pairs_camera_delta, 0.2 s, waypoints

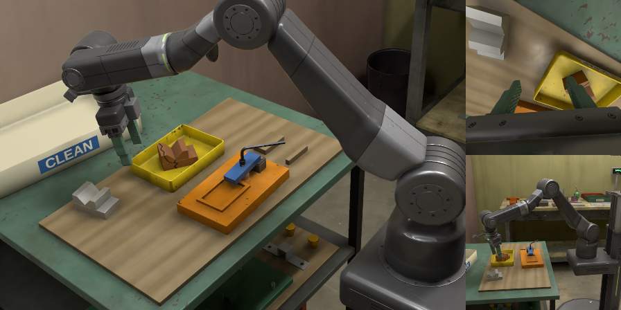R -213 -13 1472, 23 81 53, 15 -57 81, 70. Base. Camera 939, -7 -81 -58

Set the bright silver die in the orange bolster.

position x=-33 y=+22 z=-17 rotation rx=+0.0 ry=+8.3 rz=+2.3 | base forward=+0 left=+0 turn_left=+0.0
